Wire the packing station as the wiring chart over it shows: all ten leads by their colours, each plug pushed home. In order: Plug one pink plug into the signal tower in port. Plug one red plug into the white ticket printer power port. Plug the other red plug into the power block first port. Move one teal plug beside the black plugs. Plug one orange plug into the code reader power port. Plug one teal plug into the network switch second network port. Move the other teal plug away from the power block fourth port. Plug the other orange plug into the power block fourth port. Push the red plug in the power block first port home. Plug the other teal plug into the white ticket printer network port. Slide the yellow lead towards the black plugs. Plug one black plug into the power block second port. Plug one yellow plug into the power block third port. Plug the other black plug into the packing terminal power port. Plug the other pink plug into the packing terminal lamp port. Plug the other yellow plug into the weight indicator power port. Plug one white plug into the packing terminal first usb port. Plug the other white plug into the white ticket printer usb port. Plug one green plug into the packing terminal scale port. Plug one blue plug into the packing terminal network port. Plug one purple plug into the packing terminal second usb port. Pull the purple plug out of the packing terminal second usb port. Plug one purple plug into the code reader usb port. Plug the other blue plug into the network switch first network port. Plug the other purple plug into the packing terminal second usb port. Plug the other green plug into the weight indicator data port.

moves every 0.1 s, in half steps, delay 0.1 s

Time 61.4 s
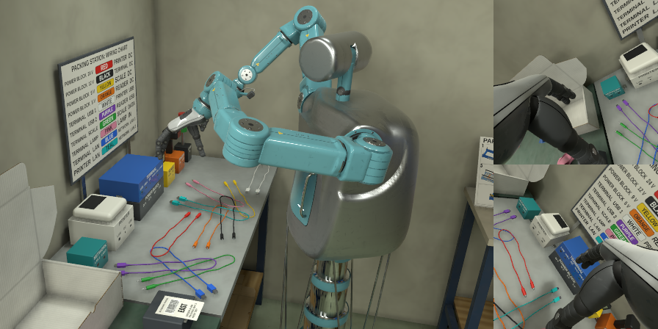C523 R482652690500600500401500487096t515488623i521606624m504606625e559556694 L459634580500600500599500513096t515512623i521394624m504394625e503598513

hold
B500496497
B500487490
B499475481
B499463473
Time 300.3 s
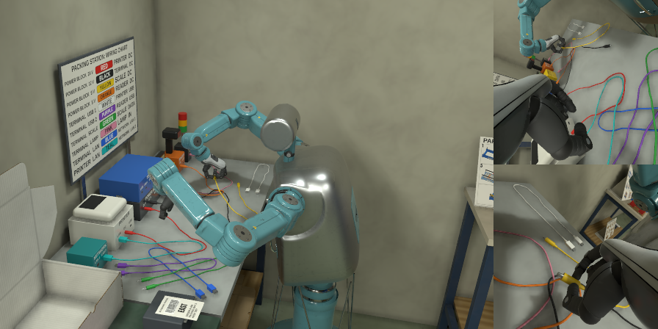C523 R476722728492598518599506513001t518535606i520556608m507545563e508661758 L445693596475597505479500402012t518472606i517434608m506457574e498679534

R426454492500462508500e480466439
R426454490502462508500e481488453
R433458486500462508500
R454468476500462508500
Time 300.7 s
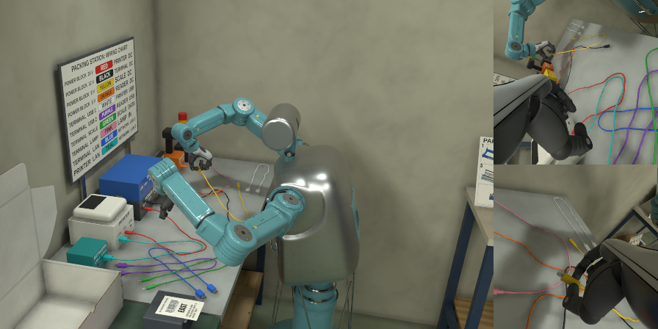C523 R460712726482597515591511539001t518535606i520556608m507545563e504654746 L445693596475597505479500402012t518472606i517434608m506457574e499678534

R476478464500462508500
R492496455497462507500
R491518453497462507500
R475536461497462507500
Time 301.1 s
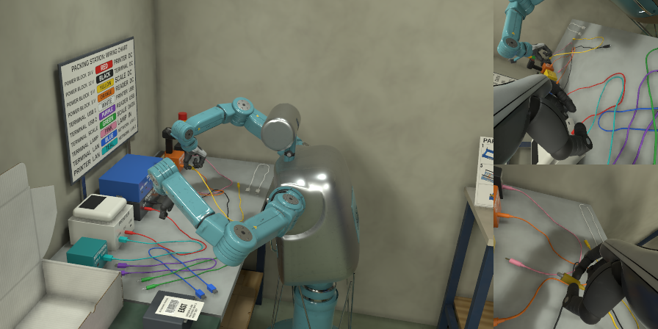C523 R455709717475596507576515563001t518535606i520556608m507545563e502652741 L445693596475597505479500402012t518472606i517434608m506457574e499678534

R456548469495464507500
R445556475495464505500
R440560479495462505500
R438560479495462505500
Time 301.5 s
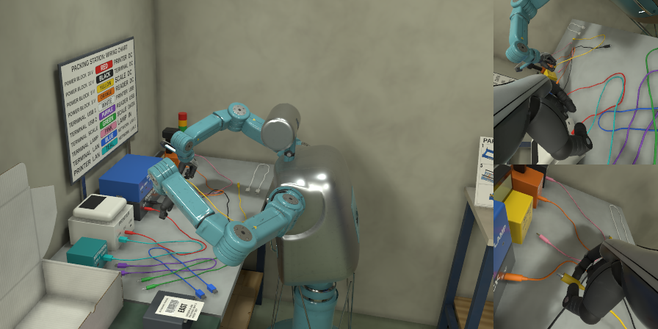C523 R445720711470595497556520580001t518535606i520556608m507545563e499657737 L445693596475597505479500402012t518472606i517434608m506457574e499678534

R438560481495464505500
R441558484495468505500
R448554489497474505500
R461542492499484504500
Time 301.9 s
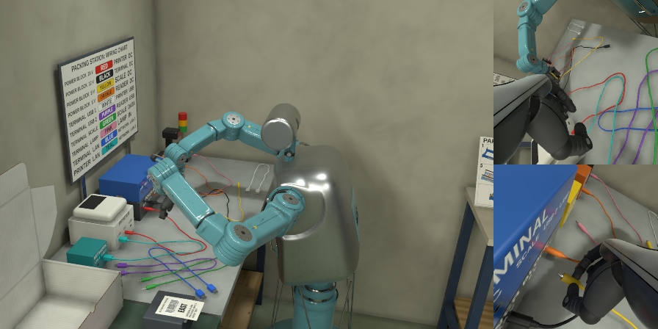C523 R433732706470594486534524591001t518535606i520556608m507545563e494665733 L445693596475597505479500402012t518472606i517434608m506457574e499678534

R475528497498492502500
R488514501
hold
hold
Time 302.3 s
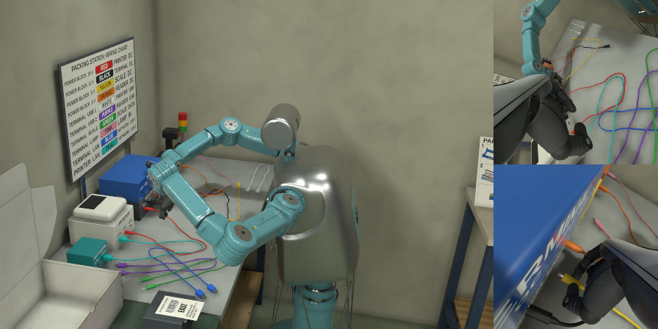C523 R428737705470594484528525593001t518535606i520556608m507545563e492670731 L445693596475597505479500402012t518472606i517434608m506457574e499678534

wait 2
R495504503
R491508504
R491508504
R494502501
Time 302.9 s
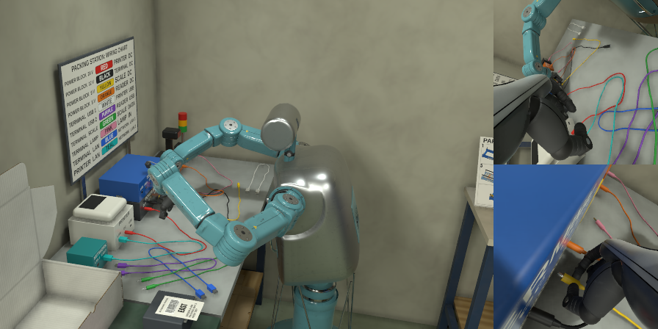C523 R427738706469594484528525593001t518535606i520556608m507545563e492671730 L445693596475597505479500402012t518472606i517434608m506457574e499678534

R494500501
R493498504
R492496502501504504500
R494494501503508505500
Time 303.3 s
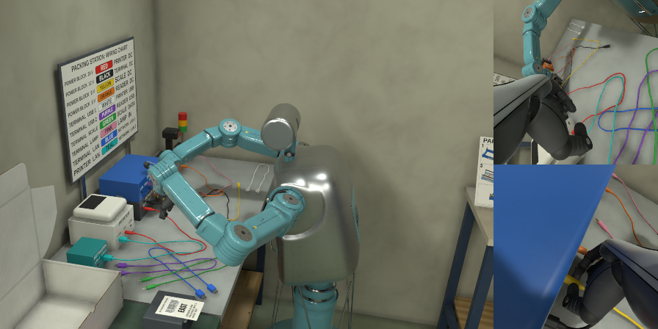C523 R426738706469594484528525593001t518535606i520556608m507545563e491672730 L445693596475597505479500402012t518472606i517434608m506457574e499678534

R496494501503508505500
R496496501500504502500
hold
hold
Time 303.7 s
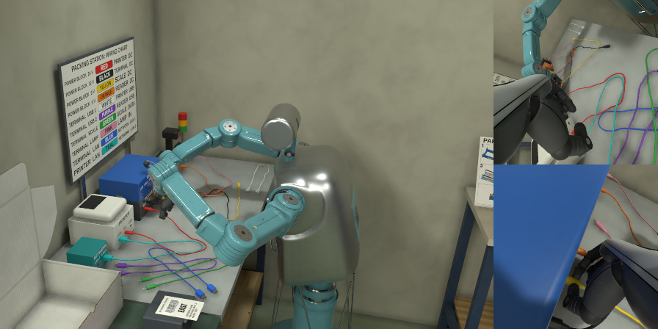C523 R425737706466593487532524592001t517535606i520556608m507545563e491672728 L445693596475597505479500402012t518472606i517434608m506457574e499678534

R498498500500500502500t502509496i501490495
R494498501501504506500t503516491i502485490m500500501
R490498500502508510500t504521486i503480485
R487498499505508511500
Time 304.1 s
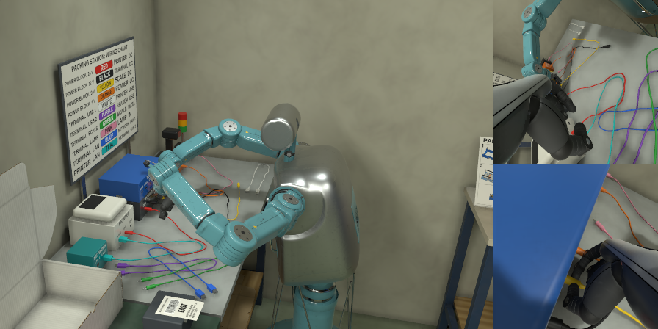C523 R425737707465593487533525591000t517535606i521556608m507545563e491671728 L445693596475597505479500402012t518472606i517434608m506457574e499678534

R486498501505508513500t505522486i504479485m500500499
R484496503505510513500
R483496506505510511500t505521487
R479496507504508507500
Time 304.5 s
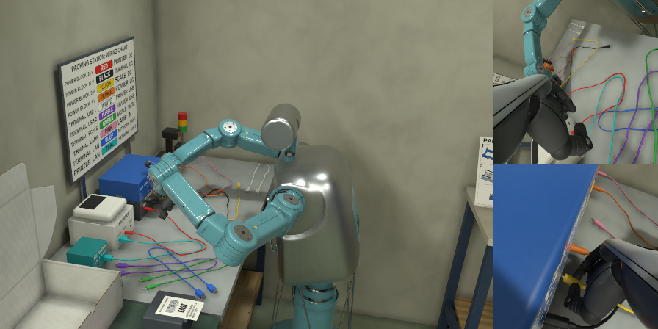C523 R423737706457590493536525590000t516536606i519556608m507545563e491672727 L445692596475597505479500402012t518472606i517434608m506457574e499678534

R477496507501508504500
hold
R483496506
R483496506
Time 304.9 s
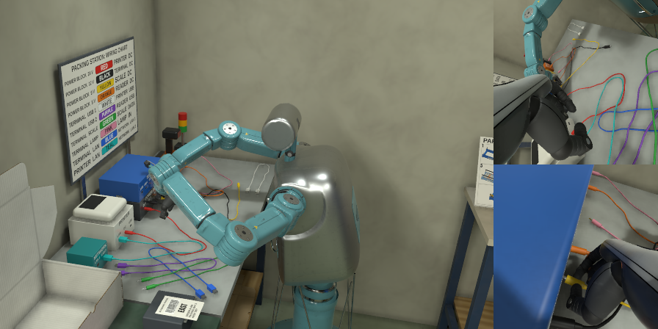C523 R422737706455589496540524588000t513537605i519556608m507545563e491672725 L445692596475597505479500402012t518472606i517434608m506457574e499678534

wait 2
R493498506
R501498506e506486509
R503500505
hold
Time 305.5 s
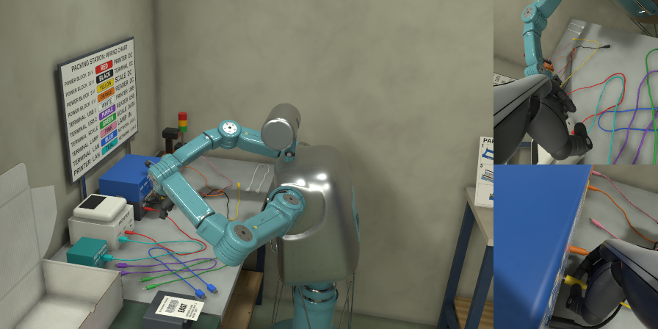C523 R423737706454589496540525588000t514536606i519556608m507545563e491671726 L445693596475597505479500402012t518472606i517434608m506457574e499678534

hold
hold
R499500504500496500500
R499500506500492500500
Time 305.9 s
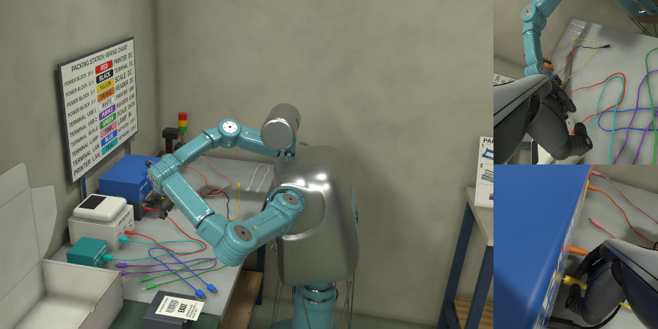C523 R423737706454589496539525589000t514536606i519556608m507545563e491671726 L445693596475597505479500402012t518472606i517434608m506457574e499678534

R495500507
R491500506
R487498507500500502500
R485498507 L498500500
